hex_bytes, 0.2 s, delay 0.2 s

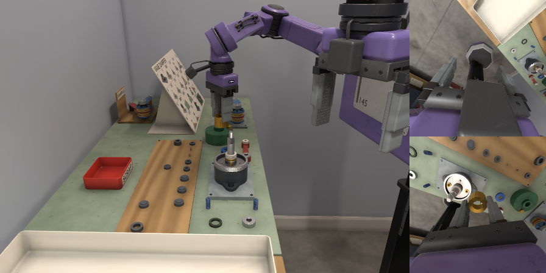R 40 325 884, 0 100 0, -50 0 87, 41. L 189 167 396, 0 100 0, -51 0 86, 94. Base. Camera 500, -1 41 91, 100 3 0

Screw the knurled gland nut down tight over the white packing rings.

8557898618117F96D7AB5800800800800800800000800800800
